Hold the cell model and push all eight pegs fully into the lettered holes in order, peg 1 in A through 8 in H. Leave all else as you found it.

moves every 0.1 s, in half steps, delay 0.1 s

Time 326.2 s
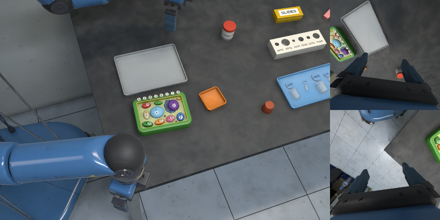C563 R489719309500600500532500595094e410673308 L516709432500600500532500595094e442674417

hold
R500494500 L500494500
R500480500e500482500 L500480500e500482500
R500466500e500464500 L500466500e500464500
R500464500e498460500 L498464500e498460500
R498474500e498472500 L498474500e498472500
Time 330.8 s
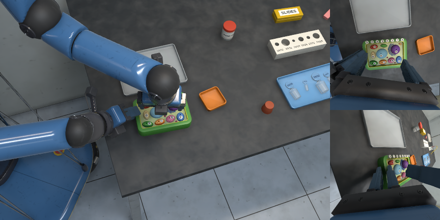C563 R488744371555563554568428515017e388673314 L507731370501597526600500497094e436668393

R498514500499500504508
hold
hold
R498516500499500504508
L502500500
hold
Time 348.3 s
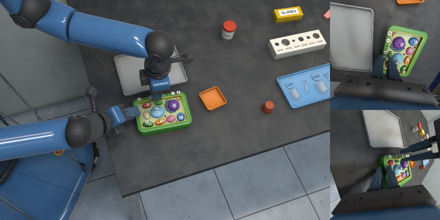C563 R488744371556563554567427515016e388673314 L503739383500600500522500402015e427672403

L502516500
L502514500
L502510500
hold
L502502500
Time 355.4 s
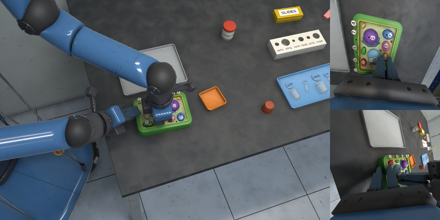C563 R488744371556563554567427515016e388673314 L506743364501600500521500402009e434669396

L500502500
hold
hold
hold
hold
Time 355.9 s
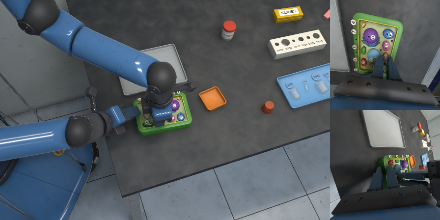C563 R488744371556563554567427515016e388673314 L505743364500600500521500402015e434669396

L504500499
L504490501
L507478503
L515476516
L523482531
L538490551
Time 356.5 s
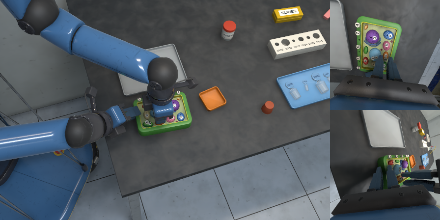C563 R488744371556563554567427515016e388673314 L507739366500600500521500402015e435669397

L549496567
L552500573
L549504571
L539508555
L526512535502500500500
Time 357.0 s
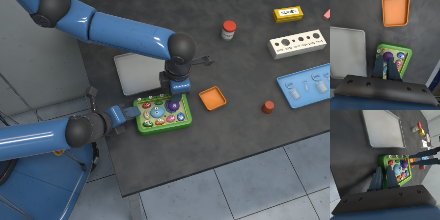C563 R488744371556563554567427515016e388673314 L518738383500600499521499402015e442667401

L513516516
L505518503
L502516500
L504514499
hold
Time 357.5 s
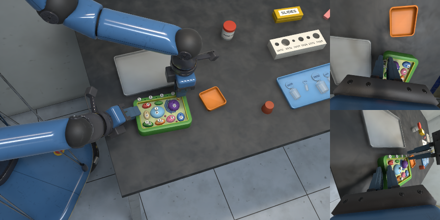C563 R488744371556563554567427515016e388673314 L521742387500600500521500402015e445665402

L502504500
hold
L502502500500500500493
hold
hold
hold
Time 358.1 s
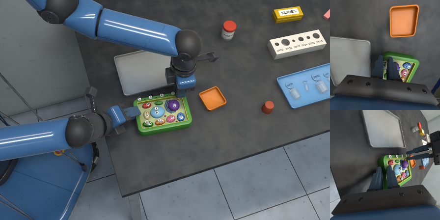C563 R488744371556563554567427515016e388673314 L521743387500600500521500402010e445665402

hold
L502502500500500500497
hold
hold
L502498500
L502494500
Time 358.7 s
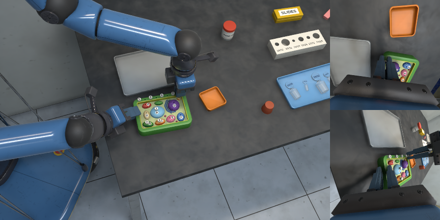C563 R488744371556563554567427515016e388673314 L521742387500600500521500402009e445665402

L502490500
L502488500
L502490500
L502492500
hold
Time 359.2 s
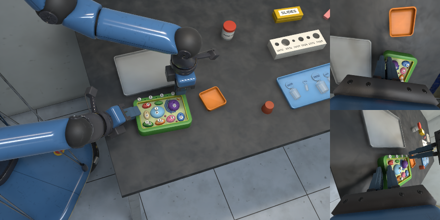C563 R488744371556563554567427515016e388673314 L521739387500600500521500402009e444666402

hold
hold
L502492502
L502482500500498502500
L499476492500492502500
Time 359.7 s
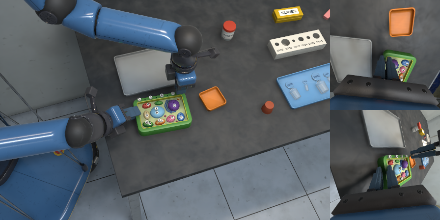C563 R488744371556563554567427515016e388673314 L521738387500600500522500402009e444666402

L495476481500486500500
L489488469500476500500
L488500463498468500500
L491506471498472502500
L495512481500482502500
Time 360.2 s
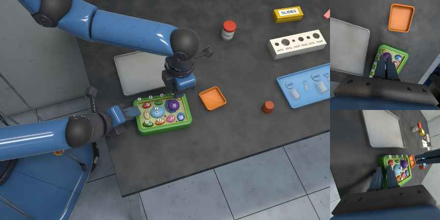C563 R488744371556563554567427515016e388673314 L518734380500600500543500410009e441667400

L498512490
L501510496
L502510500
L502508502
L502508502
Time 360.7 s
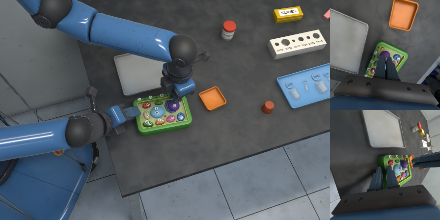C563 R488744371556563554567427515016e388673314 L517736379500600500546500411009e442667399

L502510500
hold
hold
hold
L502508500
L502514500
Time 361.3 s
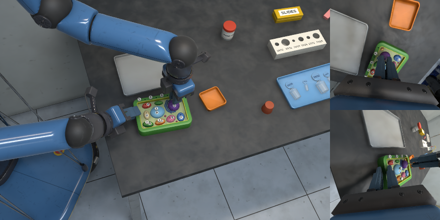C563 R488744371556563554567427515016e388673314 L517738379500600500546500411009e442667399

L502518500
L502518500
L502516500
L502514500
hold
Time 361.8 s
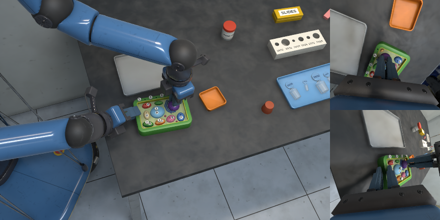C563 R488744371556563554567427515016e388673314 L517741379500600500546500411009e443666399

hold
L502508500
L502504500500500500507
L502502500
hold
hold
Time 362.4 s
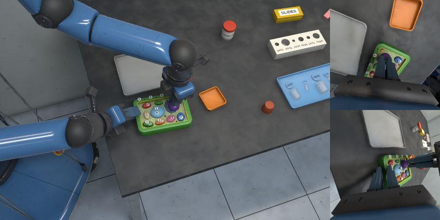C563 R488744371556563554567427515016e388673314 L517741379500600500546500411009e442666399

L502500502
L502490502
L502482502500498500500
L492482501500492500500
L476486504500484500500
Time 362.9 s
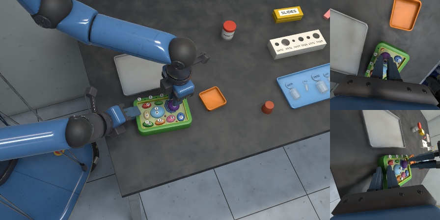C563 R488744371556563554567427515016e388673314 L517738379500600500546500411016e442667399

L458492504500476500500
L446496504500468502500
L440500505500464502500
L440502505500464500500
L440504505500466500500
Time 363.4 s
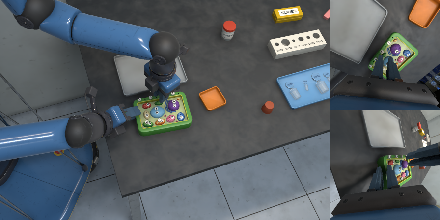C563 R488744371556563554567427515016e388673314 L503736380500600500569500428016e425672403

L444508505500468502500
L458516502498474502500
L474524502498482502500
L490524502500492500500
L498522500
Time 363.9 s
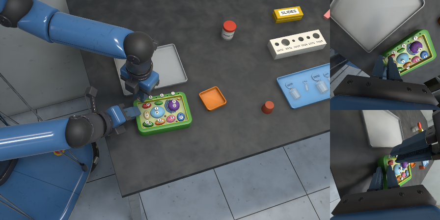C563 R488744371556563554567427515016e388673314 L491738381500600500584500446016e416674406

L502518500
L504514499
L504508499
hold
hold
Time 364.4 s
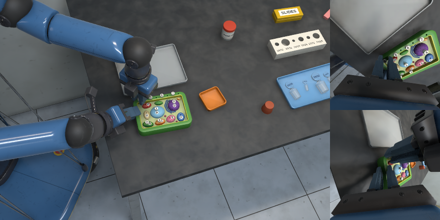C563 R488744371556563554567427515016e388673314 L491742381500600500584500446016e416674406

L502502500500500502492
hold
L502502500500500500500
hold
hold
hold
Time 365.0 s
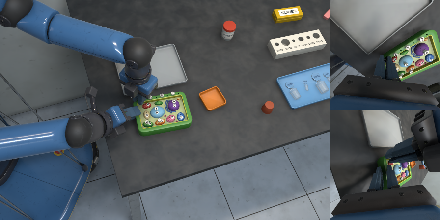C563 R488744371556563554567427515016e388673314 L491743381500600500584500446009e416674406

L502500500500500500497
hold
hold
L502498500
L502494500
L502490500
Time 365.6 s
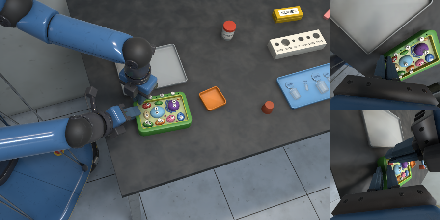C563 R488744371556563554567427515016e388673314 L491742381500600500584500446009e416674406

L502488500
L502488500
L502492500
L502496500
hold
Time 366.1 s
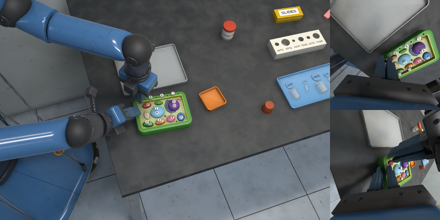C563 R488744371556563554567427515016e388673314 L491739381500600500584500446009e416674406

hold
L502492502
L506482499
L517476491
L533476481
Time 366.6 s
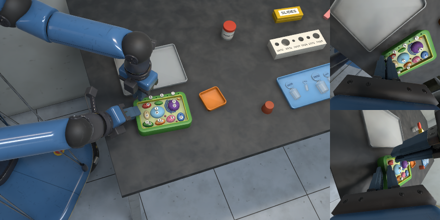C563 R488744371556563554567427515016e388673314 L491737381500600500584500446009e416674406

L552486470
L567496459
L574500456
L572504457
L556516467
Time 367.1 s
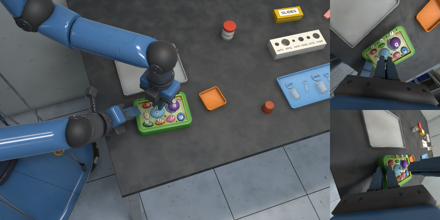C563 R488744371556563554567427515016e388673314 L509734370500600500584500446009e435669398

L535524478
L517522491
L506514499
L502508502
L502508500
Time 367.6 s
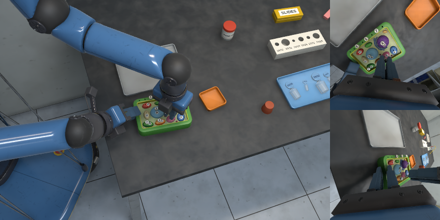C563 R488744371556563554567427515016e388673314 L514738367500600500584500446009e441666395

L502510500
L502508500
L502506500
hold
hold
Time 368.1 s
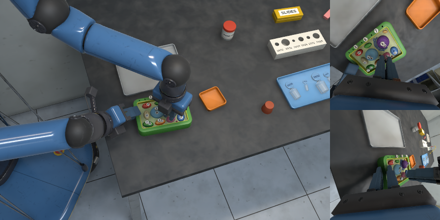C563 R488744371556563554567427515016e388673314 L513740367500600500584500446009e441666395

hold
L502508500
L502514500
L502518500
L502518500
L502516500
L502514500
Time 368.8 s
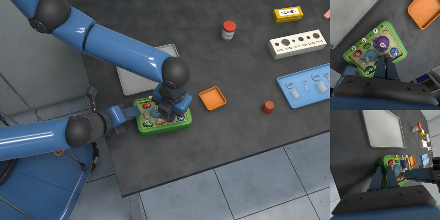C563 R488744371556563554567427515016e388673314 L513743367500600500584500446009e441666395

hold
hold
L502508502
L502504502500500502507
L502502500
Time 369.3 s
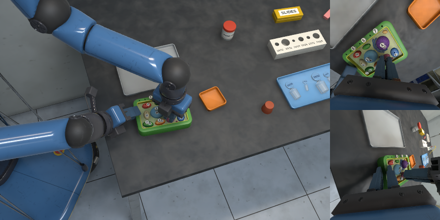C563 R488744371556563554567427515016e388673314 L513743367500600500584500446009e442666395

L502502500500500500500
hold
L502500500
L502490500
L501480504
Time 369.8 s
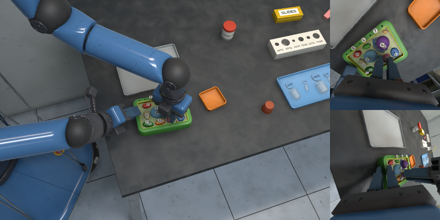C563 R488744371556563554567427515016e388673314 L513742367500600500584500446016e441666395

L497474519
L491474536
L483484559
L477498574
L481514564
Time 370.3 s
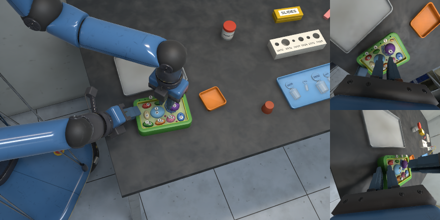C563 R488744371556563554567427515016e388673314 L510736377500600500584500446016e436669399

L490524540
L497524519
L501518506
L502516500
L502514500
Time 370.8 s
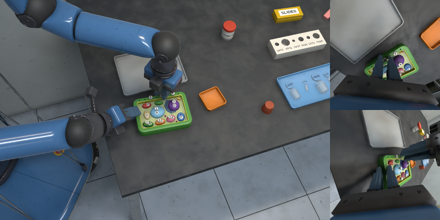C563 R488744371556563554567427515016e388673314 L507742385500600500584500446016e431671403

L502510500
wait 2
L504500499500500500492
hold
L502502500
hold
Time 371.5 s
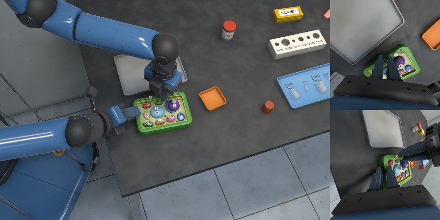C563 R488744371556563554567427515016e388673314 L508743384500600500584500446016e431671403

hold
hold
L502502500500500500497
hold
hold
L502498500
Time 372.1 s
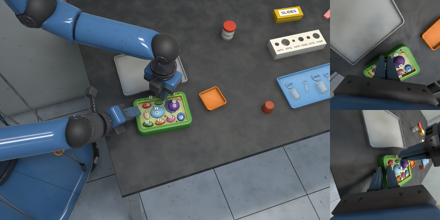C563 R488744371556563554567427515016e388673314 L508743384500600500584500446009e431671403

L502494500
L502490500
L502488500
L502490500
L502492500
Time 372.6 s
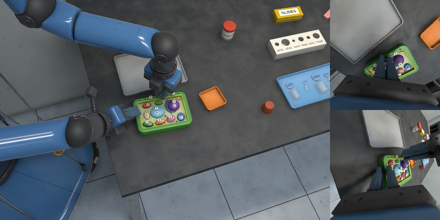C563 R488744371556563554567427515016e388673314 L508740384500600500584500446009e431671403

hold
hold
hold
L502492500
L504480497
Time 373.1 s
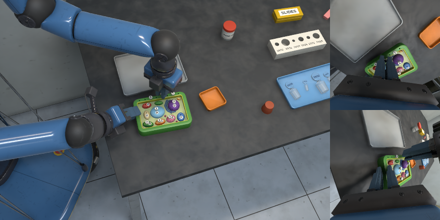C563 R488744371556563554567427515016e388673314 L507739384500600500584500446009e431671403

L516472485
L532468471498500502500
L551478450
L561498436
L552520445
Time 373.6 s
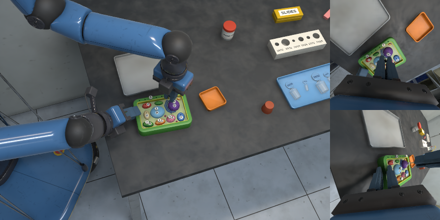C563 R488744371556563554567427515016e388673314 L515733376500600500584500446009e438668400

L535534466
L518530485
L505516495
L502508500
L502508500
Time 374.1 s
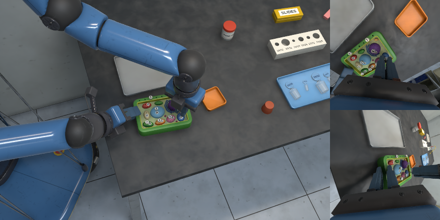C563 R488744371556563554567427515016e388673314 L521739370499600500584500446009e448662395

L502510500
L502510500
hold
hold
hold
L502508500
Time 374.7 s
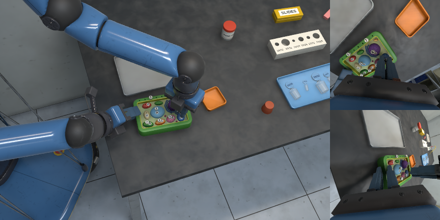C563 R488744371556563554567427515016e388673314 L521740370499600500584500446009e449662395

L502514500
L502518500
L502520500
L502518500500500500500
L502516500
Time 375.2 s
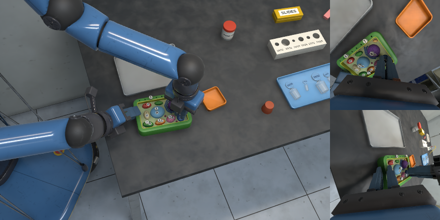C563 R488744371556563554567427515016e388673314 L521743370500600500584500446009e450662394

hold
hold
L502508500
L502504500500500500507
L502502500
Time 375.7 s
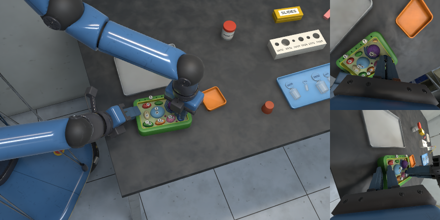C563 R488744371556563554567427515016e388673314 L521743370500600500584500446009e450662394

hold
hold
hold
L502492502
L501480504
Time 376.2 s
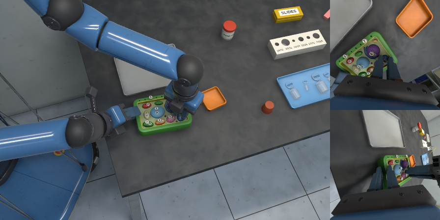C563 R488744371556563554567427515016e388673314 L521743369500600500584500446016e449662394

L496472517
L491472536
L487484561
L484500577
L486514565
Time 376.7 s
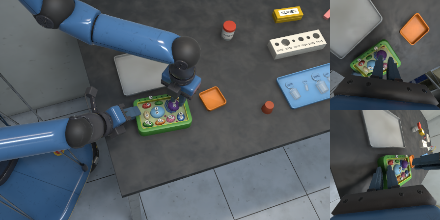C563 R488744371556563554567427515016e388673314 L518737382500600500584500446016e441667401

L492522540
L497522519
L501520506
L502518500
L504514499
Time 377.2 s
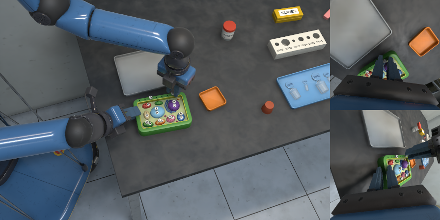C563 R488744371556563554567427515016e388673314 L516742387500600500584500446016e440668402

L502508500
hold
L502502500500500500492
hold
hold
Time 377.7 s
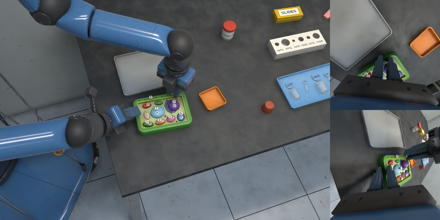C563 R488744371556563554567427515016e388673314 L516743387500600500584500446014e440668402

hold
hold
L502502500500500502497
hold
L502502500500500500500
hold
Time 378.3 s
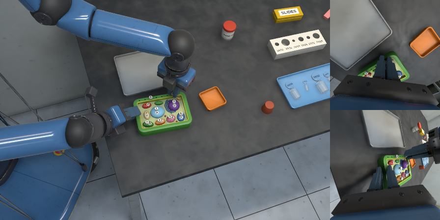C563 R488744371556563554567427515016e388673314 L516743387499600500584500446009e440667402

hold
L502498500
L502494500
L502490500
L502488500
L502490500
